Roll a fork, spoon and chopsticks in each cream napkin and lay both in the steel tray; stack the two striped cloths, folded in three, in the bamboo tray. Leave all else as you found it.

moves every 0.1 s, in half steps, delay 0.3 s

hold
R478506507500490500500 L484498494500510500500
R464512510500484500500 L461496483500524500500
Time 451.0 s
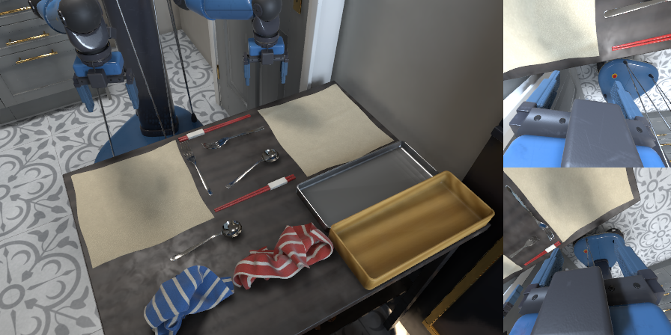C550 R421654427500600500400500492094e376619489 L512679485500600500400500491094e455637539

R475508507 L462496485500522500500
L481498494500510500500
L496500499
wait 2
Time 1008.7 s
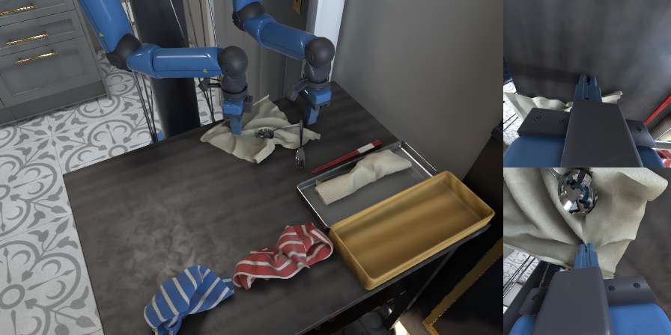C550 R490698452501600500481500402002e416650480 L545700465500600500545500411005e500651530

R476500486
R475500483
R473500482
R472502484
R474502485
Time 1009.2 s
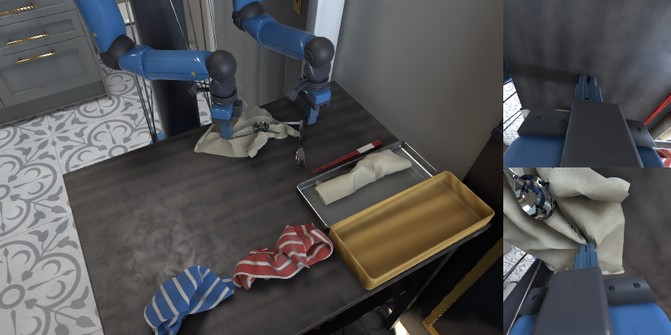C550 R484698447500600500481500402002e412650481 L545700465500600499545499411005e500651530

R479500485
R482500486
R488500492
R494500495
hold
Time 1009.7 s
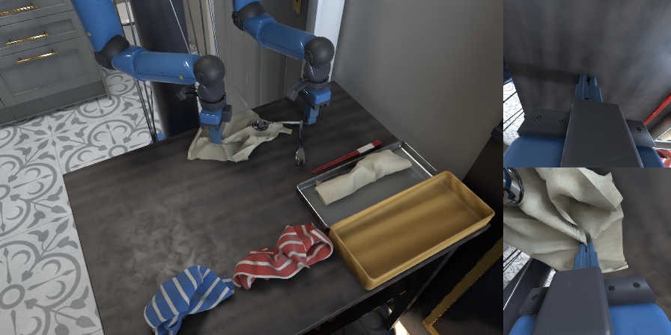C550 R477698443500600500480500402002e408651482 L545700465500600500545500411005e500651530

hold
hold
hold
hold
hold
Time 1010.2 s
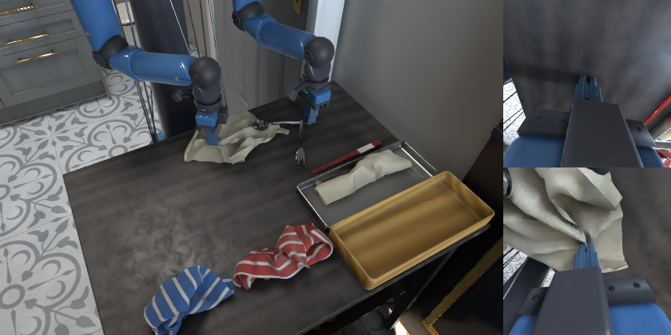C550 R475699441500600500480500402002e407651482 L545700465500600500545500411005e500651530

hold
hold
hold
R493498487500502500500
R484498474500506500500
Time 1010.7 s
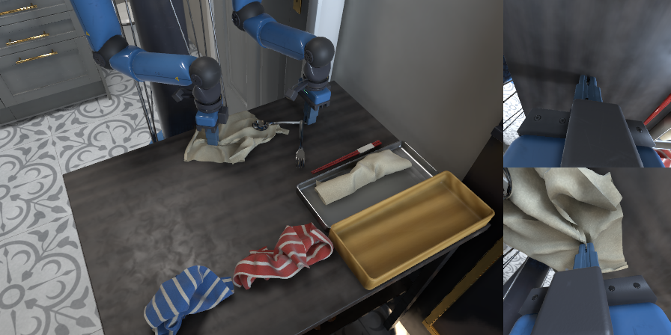C550 R475698441500600500480500402002e407651482 L545700465500600500545500411005e500651530

R481500470500506500500
R483500471500506500500
R483500471500506500500
R481498470499506502500
R481498470499506502500
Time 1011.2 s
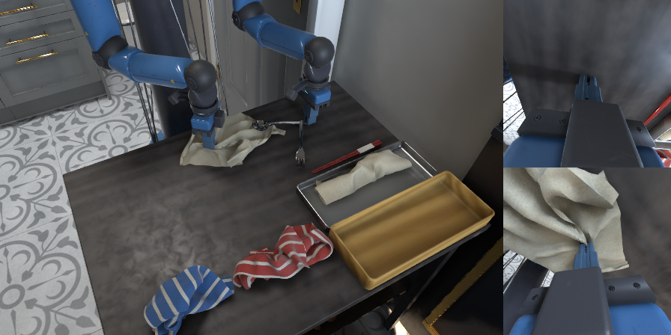C550 R472698437500600500478500403002e407651482 L545700465500600500545500411005e500651530

R483500471500506500500
R483500471500508500500
R483500471500510500500
R484500474500514500500
R485500477499520502500
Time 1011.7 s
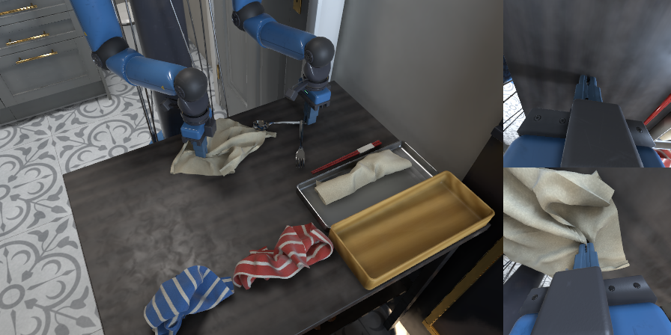C550 R467698429500600500472500404002e407651481 L545700465500600500545500411005e500651530

R486500479499524502500
R486500479500524500500
R486500479500524500500
R487500478500524500500
R487500478500524500500
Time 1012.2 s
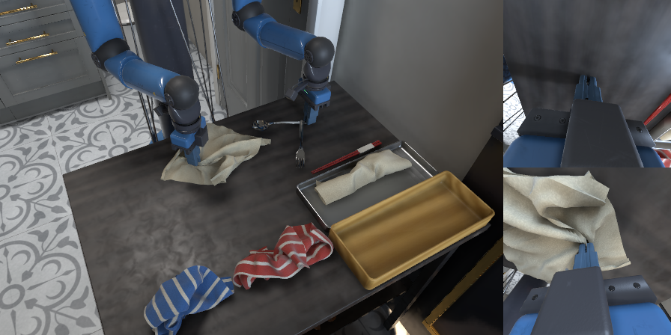C550 R463698422500600500457500410002e408651479 L545700465500600500545500411005e500651530

R486500479500524500500
R487500482499522502500
R488500483499520502500
R493500487500514500500
R496500494
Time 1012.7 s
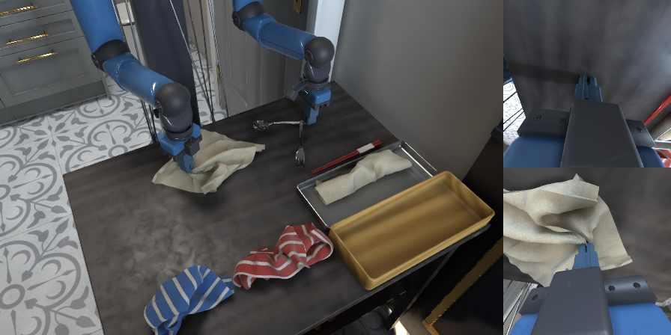C550 R459698416500600501438501422002e408650477 L545700465500600500545500411005e500651530

R499500497500502500500
hold
hold
R505500491500498500500 L500496500
R506500483498496499500 L500484500
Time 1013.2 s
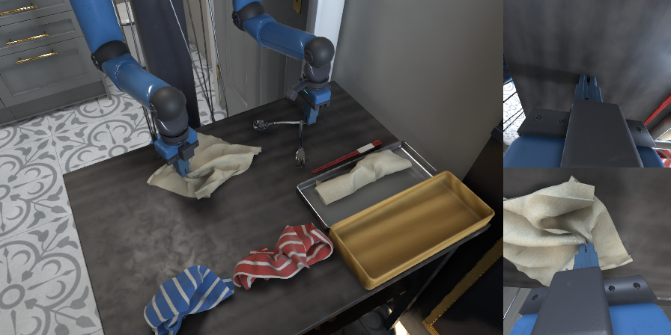C550 R457698414500600500429500429002e409650476 L545700465500600500545500411005e500651530

R506500479498496499500 L499476497500502500500
R506500479500494500500 L493474492500504500505
R506500480500494500500 L483476485500510500500
R506500480500496500500 L475476474500516500511
R506498479500496500500 L469476468500520500500
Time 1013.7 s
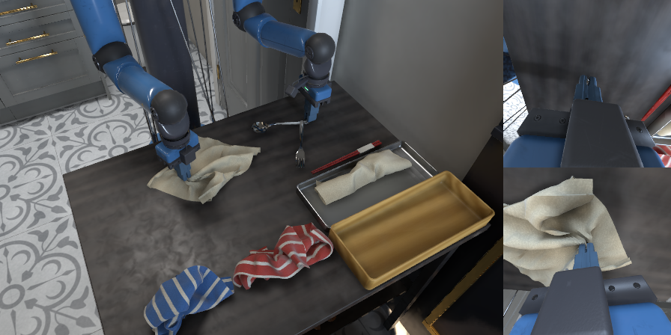C550 R458698410500600500432500427002e410650474 L545697464500600500544500410005e501651530

R506500479500494500500 L466478465500522500506
R506500479498494499500 L464480464502522501500
R506500480500496500500 L463482463502522501500
R506498480500496500500 L458488459500522500500
R506500483500496500500 L455496457499522502500
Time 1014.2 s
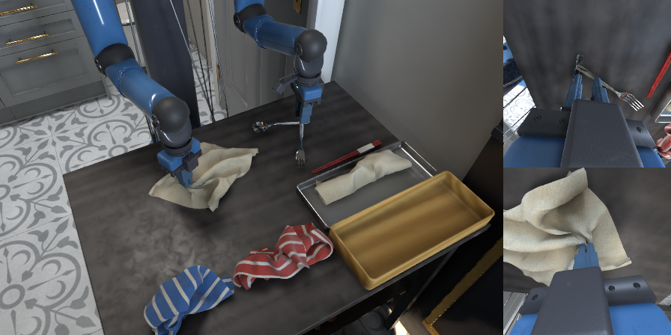C550 R460698404500600500435500424002e413649469 L537690457500600500528500404022e502651526

R504500488 L453500456499522502500
L453502456500522500500
R501500498 L456504459500520500500
R500500500 L462502465499518502500
L474500476499514502500
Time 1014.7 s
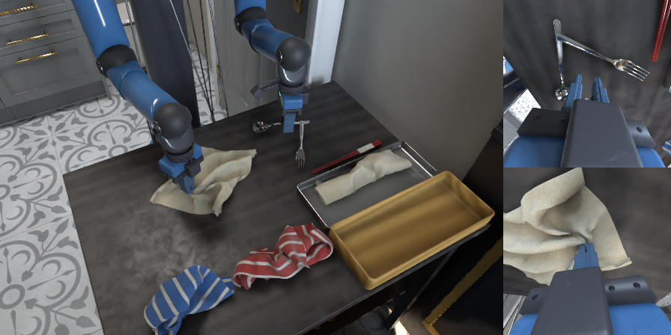C550 R461698400500600500438500422002e416647465 L525689445500600501507501400022e502650519

L485500486
L494502495498502499500
hold
hold
R500500500500498500510 L490500497500498500500
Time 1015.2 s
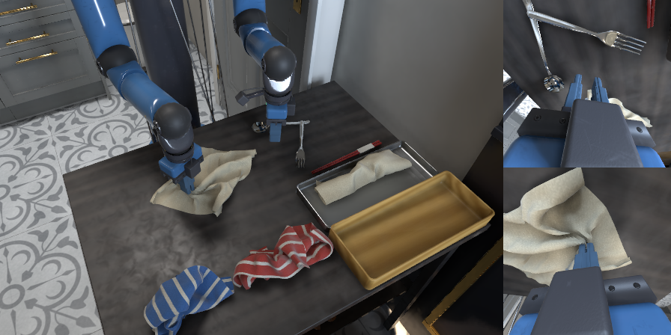C550 R461698400500600500438500422002e416647465 L518689438500600501495501400022e502648514

R500500500500498500513 L480502494500496500500
L479504494500494500500
R500498500500500500520 L479504494499494502500
R500496500 L478502491499494502500
R499492502 L478502491500494500500
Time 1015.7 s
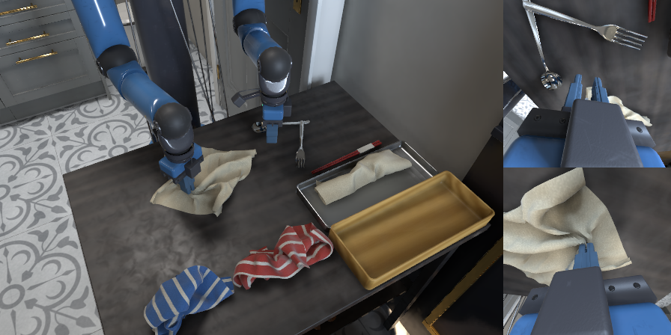C550 R461698400500600500438500421004e416647465 L515690437500600500497500400022e501648514

R498482504 L479502494500494500500
R497472505 L479504494500496500500
R495468509500498500500 L479504494500496500500
R494470517500494500500 L480502494500494500500
R486478531500488500500 L481504493499494502500
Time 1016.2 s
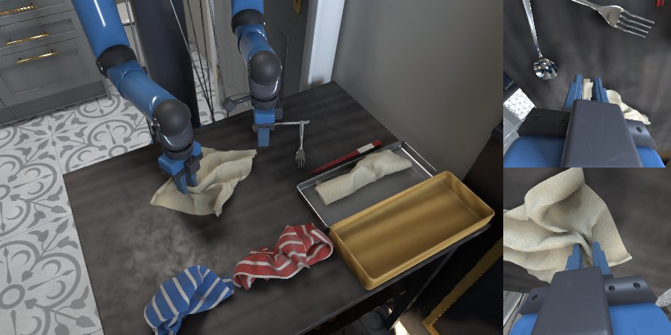C550 R461696400500600500438500421022e416647465 L509691435500600500503500400022e500648513

R479488545500480500500 L483504494499496502500
R476496555500474500500 L486504497500496500500
R475500559499472502500 L486504497500496500500
R474500561499472502500 L487506495500496500500
R474500561500472500500 L487506495500494500500
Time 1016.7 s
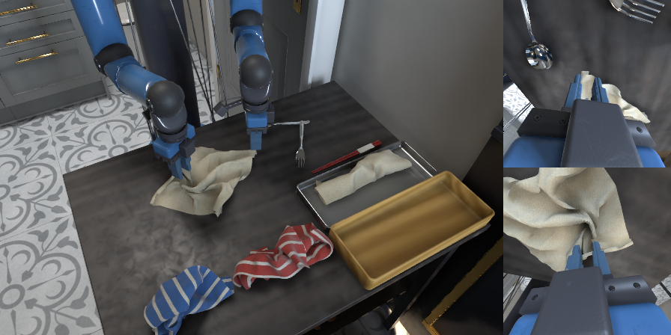C550 R457690408500600500448500414022e412649470 L504692433499600500507500400022e499648511

R475502559502472501500 L487506495
R475504557502474501500 L488506496500496500500
R476508551500476500500 L493508496
R480510544500480500500 L496510498
R484514537500484500500 L498510499
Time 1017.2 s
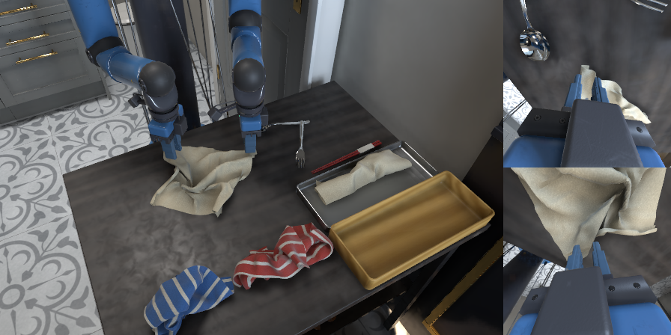C550 R450690425500600499473499404022e403651484 L500694432500600500511500401022e498648511

R487516529502488501500 L500512500
R492518521502492501500 L500514500
R496518512500496500500 L500512500
R497520505500498500500 L500510500
R499518502 L500510500
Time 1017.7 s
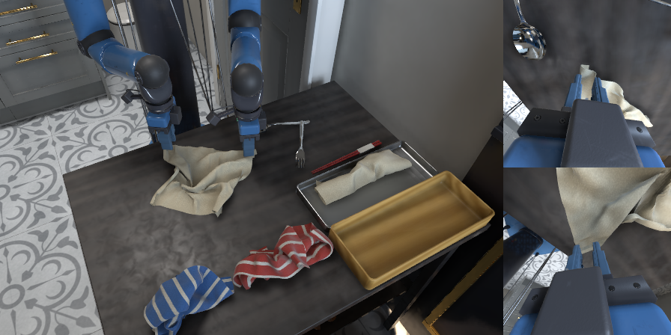C550 R446693435500600500489500401022e394650494 L499697431500600500512500401022e498648510

R500518500 L500508500
R500516500
R500510500
R500506500
hold
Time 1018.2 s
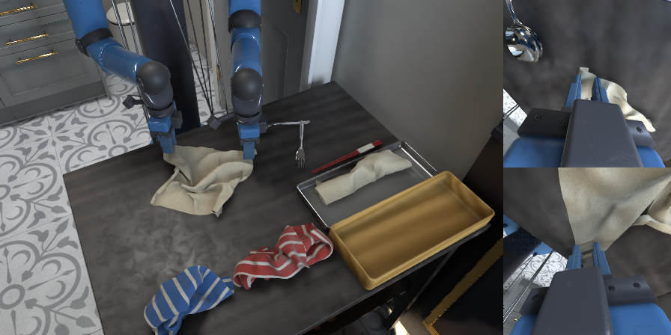C550 R445699436500600500490500401022e393650496 L499699431500600500512500401022e498648511

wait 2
L499502502
R500500500 L499504502
L500504500
R500502500 L500504500
L500504500
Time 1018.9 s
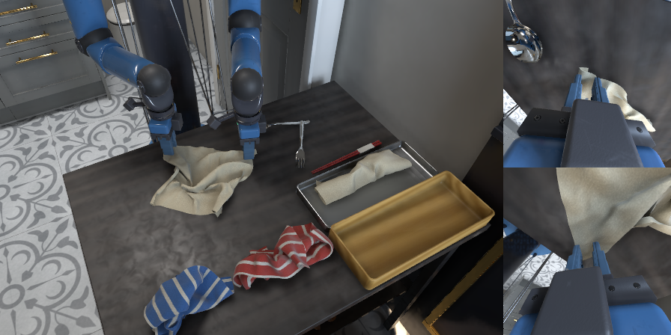C550 R445700436500600500490500401022e392650496 L499700431500600500512500401022e498648511

hold
R500500500500500500497 L500502500500500500497
R500502500 L500504500
hold
R500502500500500500497
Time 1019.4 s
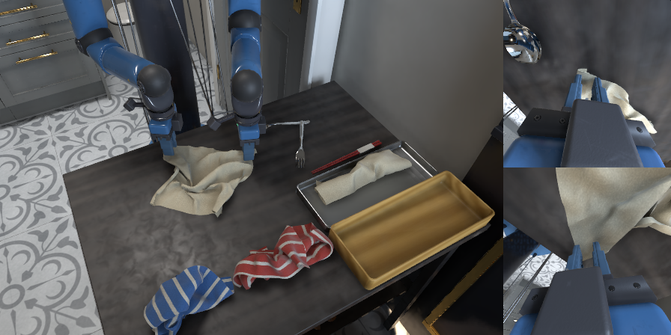C550 R445700436500600500490500401022e392650496 L499700431500600500512500401022e498648511

hold
hold
L500506500
R500502500
L500504500
R500502500500500500503
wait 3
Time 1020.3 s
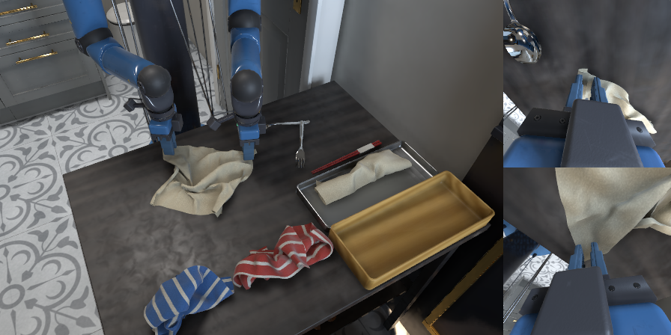C550 R445701436500600499490499401016e392650496 L499700431500600500512500401019e498648511

R500502500500500500497
hold
L500506500
R500502500500500500509
L500504500
R500504500
hold
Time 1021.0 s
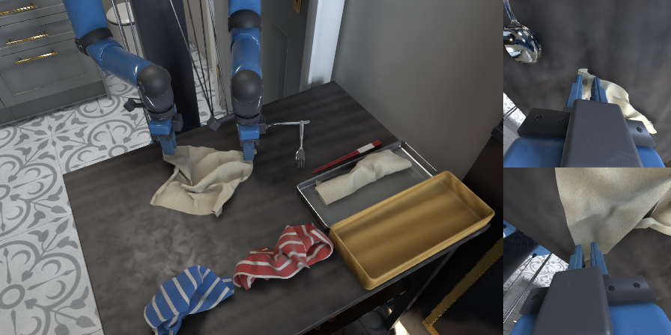C550 R445701436500600499490499401016e392650496 L499700431500600500512500401019e498648511

R500502500
L500506500
hold
hold
L500504500
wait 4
L500506500
hold
hold
L500504500
hold
hold
hold
L500506500
hold
hold
L500504500
hold
hold
hold
L500506500
hold
hold
R500504500 L500504500
hold
R500502500
L500506500
R500502500500500500497 L500506500500500500497
hold
L500504500
L502504501500500500497
hold
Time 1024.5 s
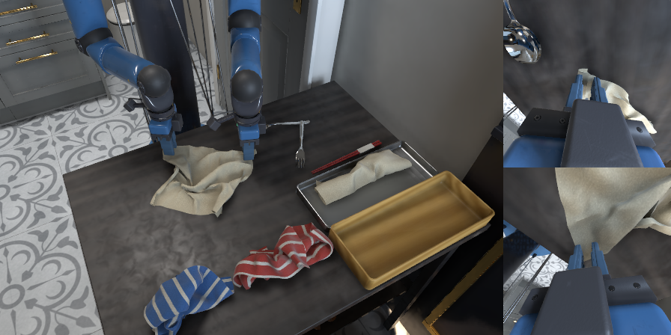C550 R445701436500600499490499401016e392650496 L499700431500600500512500401017e498648511

L500506500
hold
hold
L500504500
hold
R500504500
L500506500
R500502500
hold
hold
L500504500
hold
hold
L500506500
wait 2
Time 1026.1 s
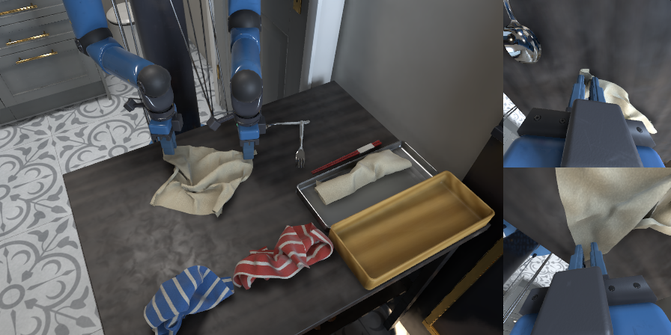C550 R445701436500600499490499401015e392650496 L499700431500600500512500401013e498648511

L500504500
hold
hold
L500506500
hold
hold
L500504500
hold
hold
L500506500
hold
hold
L500504500
hold
hold
L500506500
hold
hold
L500504500
hold
hold
L500506500
hold
hold
L500504500
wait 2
L500506500
hold
R500502500500500500497 L500506500502500501497
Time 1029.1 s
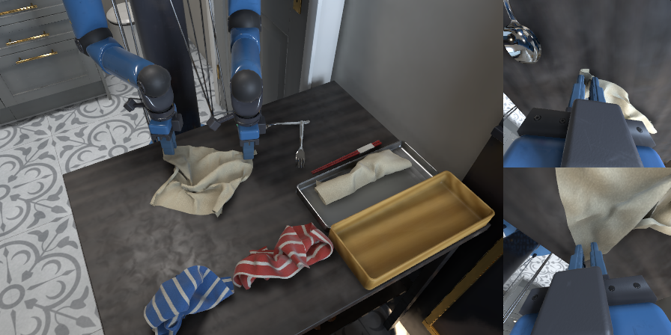C550 R445701436500600499490499401015e392650496 L499701431500600500512500401013e498648511

L500504500
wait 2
R500502500500500500497
L502506501
R499502497500500500503
L499506502500500500504
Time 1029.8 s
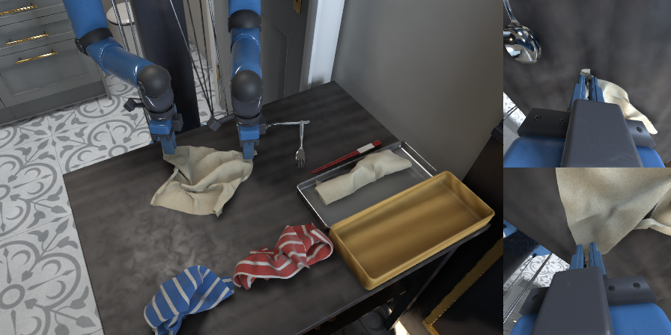C550 R445701436500600499490499401012e392650496 L499700431500600500512500401010e498648511

R500502500500500500497 L500506500500500500497
hold
R500502500500500500497
hold
L501504503500500500504
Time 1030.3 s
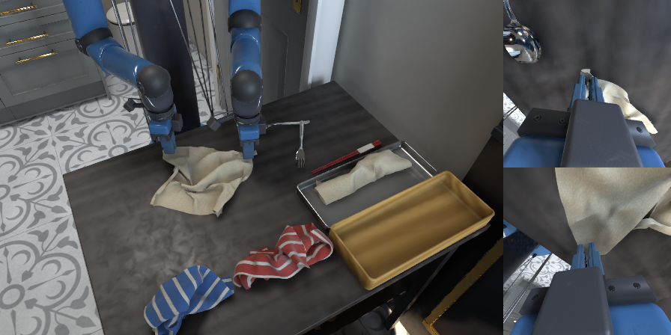C550 R445701436500600499490499401011e392650496 L499700431500600500512500401010e498648511

L501506503
hold
hold
hold
hold
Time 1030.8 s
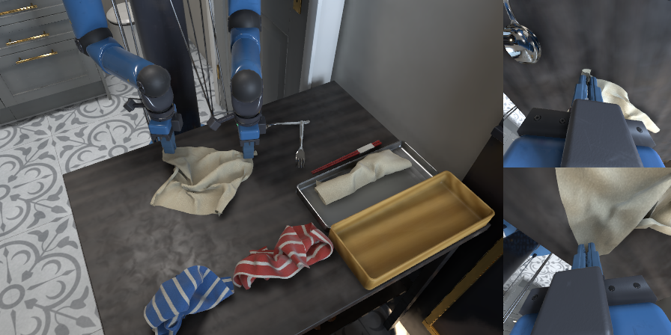C550 R445701436500600499490499401007e392650496 L499700431500600500512500401008e498648511

hold
hold
hold
hold
hold
R500504500
hold
R500502500
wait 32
R500504500500500500497 L499506502502500501497
R500502500
hold
L500506500500500500507
R500502500500500500507
hold
hold
hold
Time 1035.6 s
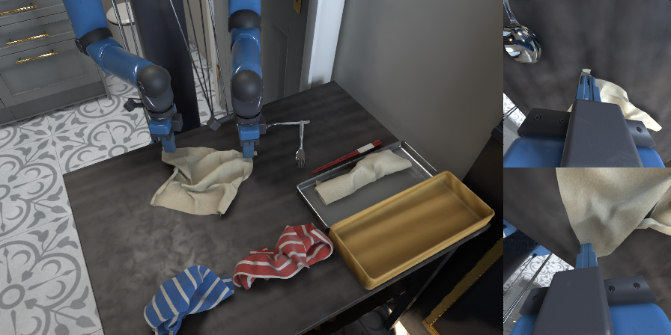C550 R445701436500600499490499401000e392650496 L499700431500600500512500401002e498648511

R500504500502500501497 L501504503502500501497
R500502500
R500502500500500500500 L500506500
R500502500500500500507 L500506500500500500500
hold
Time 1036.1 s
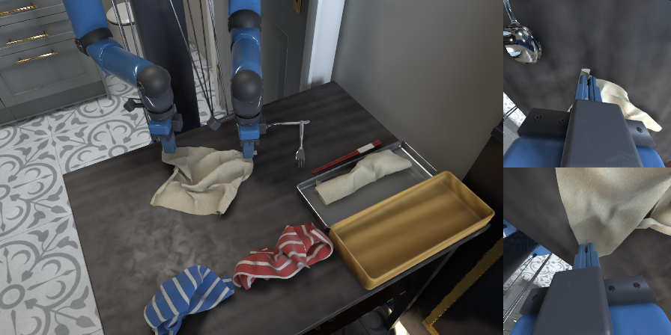C550 R445701436500600500490500401004e392650496 L499700431500600500512500401005e498648511

hold
L500506500500500500507
hold
hold
hold
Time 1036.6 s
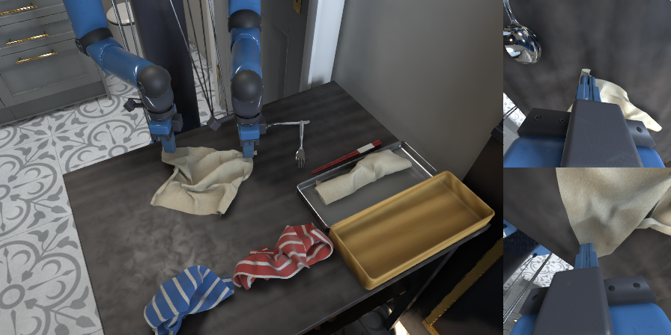C550 R445701436500600500490500401001e392650496 L499700431500600500512500401002e498648511

hold
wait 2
R500496500
R501492498500500500508
R502494496
R501498494500500500514
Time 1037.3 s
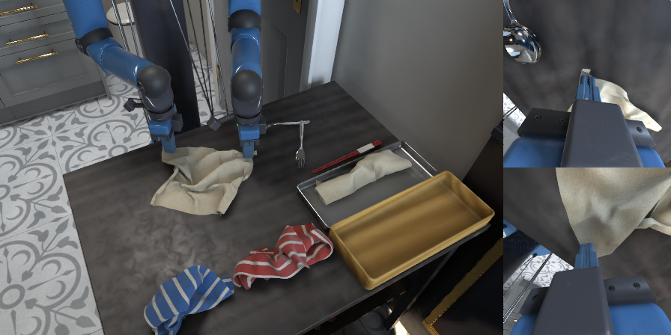C550 R445701436500600500490500401001e392650496 L499700431500600500512500401002e498648511

R502500492
R502500492500500500521
R502500492
R501500494
hold
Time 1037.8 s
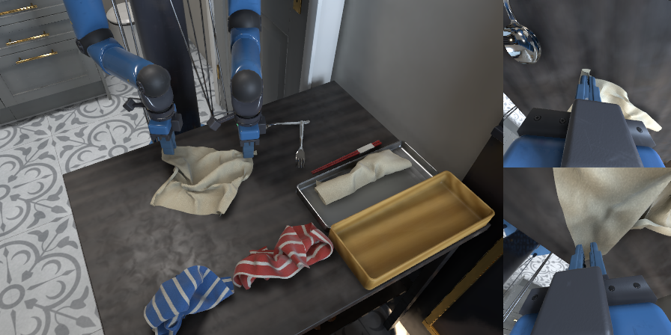C550 R445700435500600500490500401021e393650495 L499700431500600500512500401002e498648511

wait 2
R501504498
hold
R500504500
R500504500
hold
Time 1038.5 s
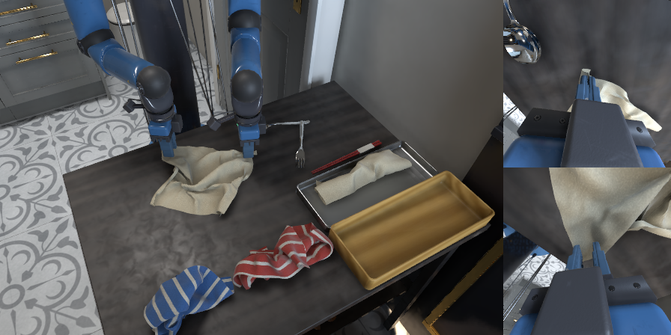C550 R445700434500600500490500401022e394650494 L499700431500600500512500401002e498648511

R501502498500500500497
R501504498
R500506500
hold
hold
R501506498500500500497
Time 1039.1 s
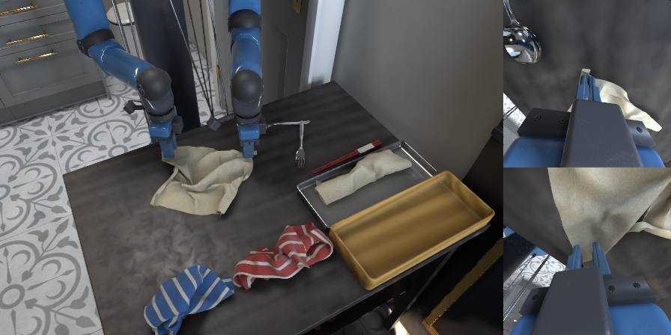C550 R445701434500600500490500401022e394650494 L499700431500600500512500401002e498648511

hold
hold
R498506499500500500497
hold
R500506500500500500497
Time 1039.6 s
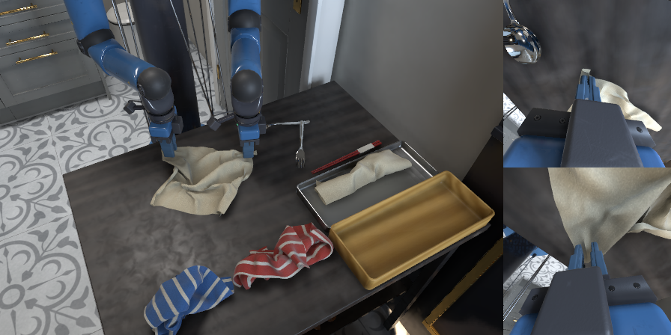C550 R446701434500600500490500401016e394650494 L499700431500600500512500401002e498648511

hold
R498506499500500500497
hold
R500506500500500500497
hold
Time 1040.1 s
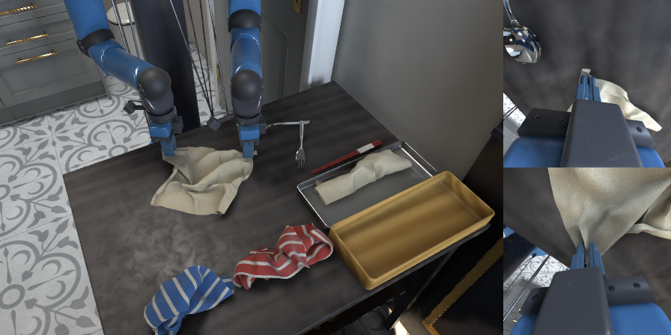C550 R446701434500600500490500400006e394650494 L499700431500600500512500401002e498648511

hold
hold
hold
R500506500500500500507
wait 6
R501490485500494500500 L504490497502496501500
R504474471500488500500 L505474494502492501500
R505464464500486500500 L507464490500492500500
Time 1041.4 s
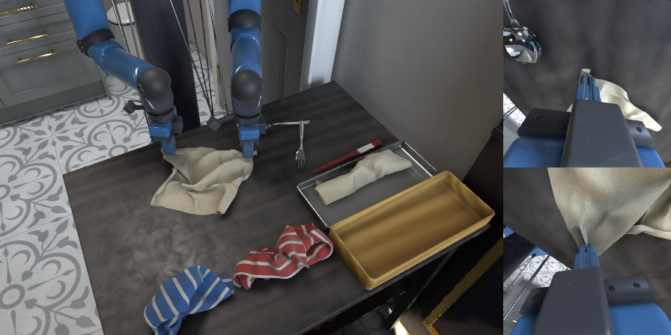C550 R446701434500600500490500400002e394650494 L499700431500600500512500401002e498648511

R507462465500486500500 L507462490500492500500
R506462467499486502500 L507462490498490499500
R506462467496484500500 L507462490496490498500
R508460462492484498500 L509460487493492496500
R510458458488486496500 L510458485488492496500
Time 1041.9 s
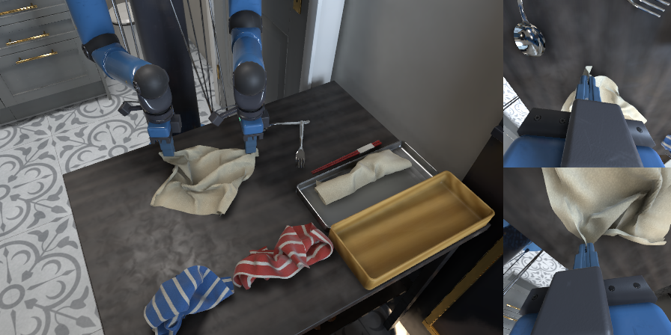C550 R447693426500600500501500400002e398651489 L501693429500600500519500402002e498647508

R511456456485486495500 L511456483485490495500
R512454454482484495500 L511456483483490494500
R511454456482484495500 L509456482483492494500
R514456455483484494500 L509456482484492492500
R512456454483486494500 L509454482484490492500
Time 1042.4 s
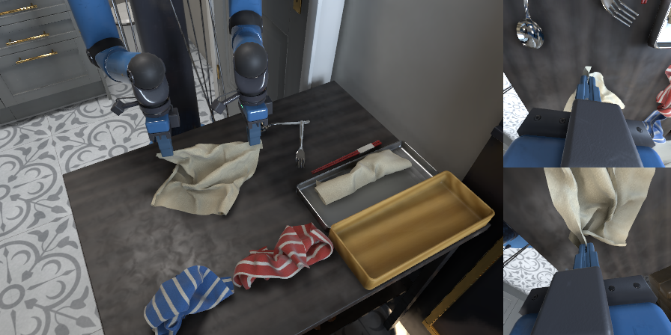C550 R449681415504599490516489402002e403651483 L504681425504599490528489405002e498647507

R512454454480486494500 L512454481483490494500
R513454457480486494500 L512456481483492494500
R515454458483486494500 L512456481483492494500
R516454459485490495500 L514454478483494494500
R516456459482492495500 L515454474483494494500
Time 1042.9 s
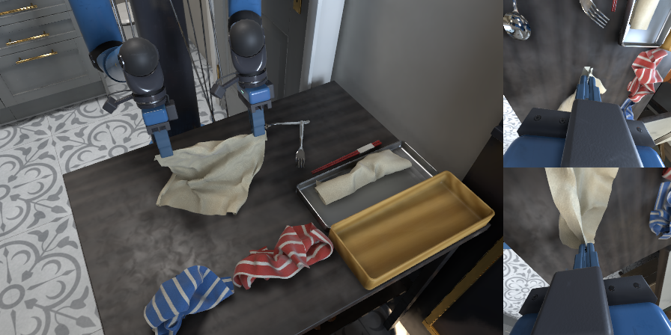C550 R453669403512596474529472408002e407650477 L507669420512596475534473410002e498647507

R518456460482494495500 L517456471485496495500
R518454460485494495500 L515456470486496493500
R518454460485496495500 L515454470484496492500
R518456460483496494500 L515456470483498494500
R519456463483496494500 L517456471485498495500
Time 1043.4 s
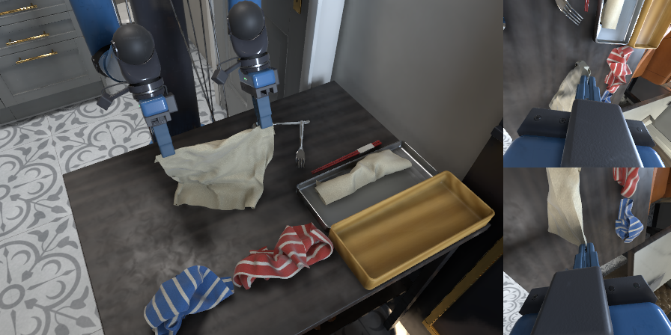C550 R457656391519590461534457417002e411649471 L511656413519590462537457417002e498646504

R519454463484494496500 L516454472485496495500
R517454462484496496500 L516454472485496495500
R517456462487496495500 L515456470487498495500
R517460466489496495500 L515460471489498495500
R516462468491498495500 L515462471491498495500
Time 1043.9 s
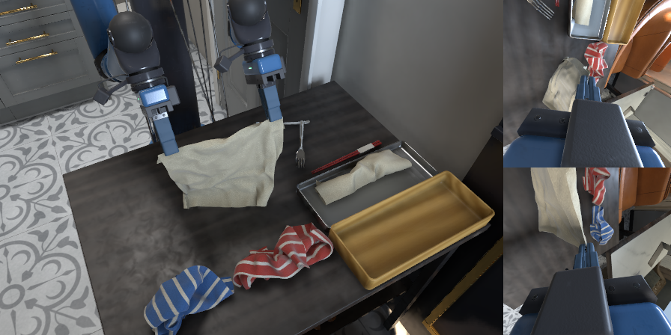C550 R463644380525582449536443426002e415647463 L515644405525583450536444426002e498644499

R515464471493500496500 L514464473493500496500
R514466473495500497500 L513466475493500496500
R513468475495500497500 L512470477495500497500
R512472477495500497500 L511472479496500498500
R508482484 L507482486496500498500
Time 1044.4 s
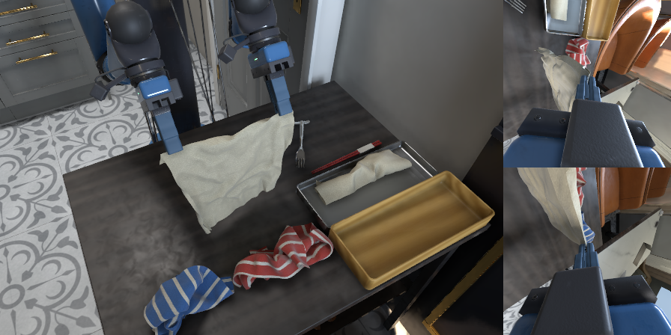C550 R467633371529576443535436432002e420644455 L519633397529577443535436432002e499640492

R504490493 L504490493
R501494498
L500498500
hold
hold
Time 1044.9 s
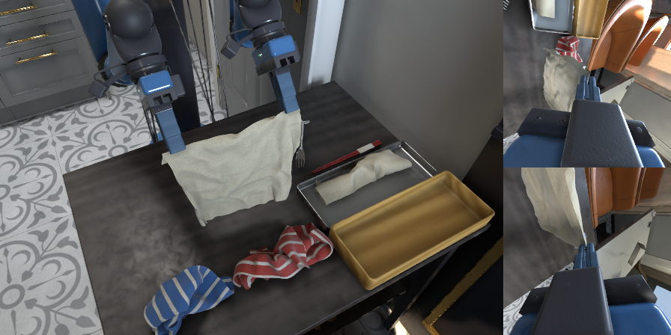C550 R469628367530574441534433434002e423641450 L521628393530574441534433434002e500638487

hold
hold
hold
hold
hold
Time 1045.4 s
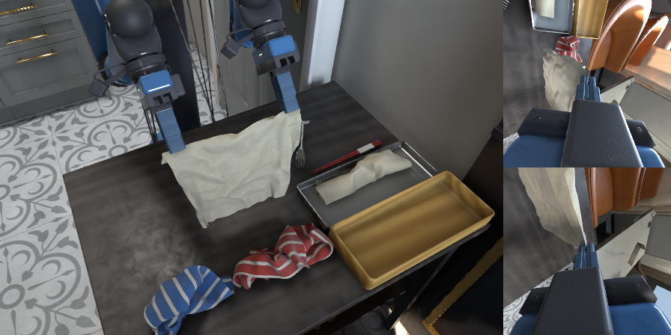C550 R469628367530574441534433434002e423641450 L521628393530574441534433434002e500638487

hold
hold
hold
hold
hold
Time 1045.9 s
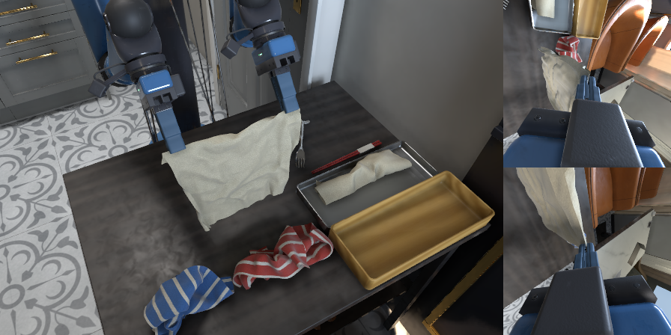C550 R469628367530574441534433434002e423641450 L521628393530574441534433434002e500638487

hold
hold
hold
hold
hold
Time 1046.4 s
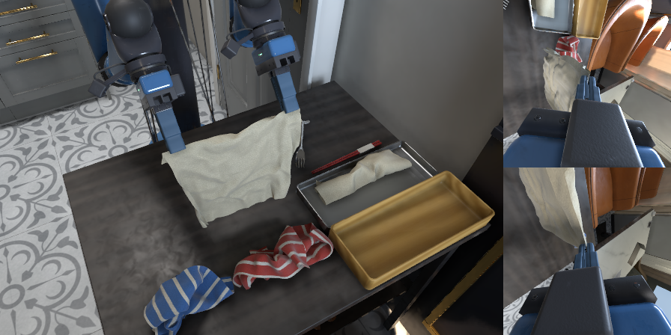C550 R469628367530574441534433434002e423641450 L521628393530574441534433434002e500638487

hold
hold
hold
hold
hold
